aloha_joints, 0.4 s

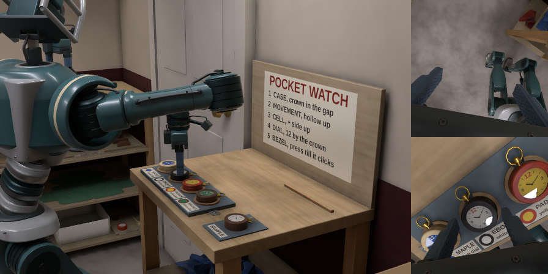R joints 104 47 -111 123 -88 76 -65, 369 -166 50, 0 0 -100, -64 -76 0, 66. L joints 13 116 23 125 -48 102 -138, 264 322 289, 0 0 -100, 0 -100 0, 110. Torso joints 367. Base. Camera -551 -1231 564, 67 69 -29, 72 -70 -1
[0.220, 2.018, 0.398, 2.179, -0.837, 1.776, -2.411, 1.00, 1.818, 0.812, -1.935, 2.149, -1.528, 1.326, -1.140, 0.60, 0.367, 0.000, 0.000, 0.000]

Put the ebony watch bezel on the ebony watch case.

[0.220, 2.017, 0.397, 2.181, -0.837, 1.775, -2.410, 1.00, 1.993, 1.026, -1.875, 2.248, -1.366, 1.483, -1.260, 1.00, 0.367, 0.000, 0.000, 0.000]
